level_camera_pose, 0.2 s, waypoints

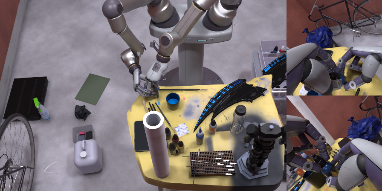R -98 1374 966, 84 26 -47, -47 -5 -88, 23, tips 16 30 136, 24 70 138, 6 70 137, -11 28 71. L -93 1328 967, 1 100 -1, 61 0 79, 16, tips 17 -34 136, 24 -65 137, 5 -68 138, -11 -28 70. Camera 1423, -9 82 56, 99 11 0
R475843492584526453453495412023t500500500i500500500m500500500r500500500 L477832492501600499561500579016t500500500i500500500m500500500r500500500

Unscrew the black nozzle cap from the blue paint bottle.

R475844492584526453452495412009t502533488i498480493m500482490 L476832491500600499525501597001t502486496i500506498m500509496r500500501
